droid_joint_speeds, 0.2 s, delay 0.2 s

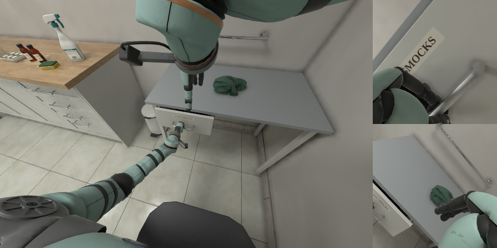R joints 143 35 -89 107 -112 94 -107, 398 72 526, 0 0 -100, 100 0 0, 81, tips 13 -10 103, 18 89 104, 3 90 105. L joints 27 15 -25 64 -62 -27 104, 622 190 59, 62 1 -78, -78 -1 -62, 0, tips 13 -33 103, 18 -42 104, 3 -42 104. Torso joints 214. Base. Head 14 43. Camera 156 21 720, 59 18 -79, 24 -97 -4

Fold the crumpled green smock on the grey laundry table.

[0.00, 0.00, 0.00, 0.00, 0.00, 0.00, 0.00, 0.00, 0.000, 0.000, 0.000, 0.000, 0.000, 0.000, 0.000, 0.000, 0.000, 0.01, -0.01, 0.00, -0.04, -0.07, 0.01, 0.06, 1.00, -0.010, 0.049, 0.030, 0.002, -0.032, 0.018, -0.001, -0.018, 0.010, 0.000, 0.000, 0.000, 0.00, 0.00, 0.00]
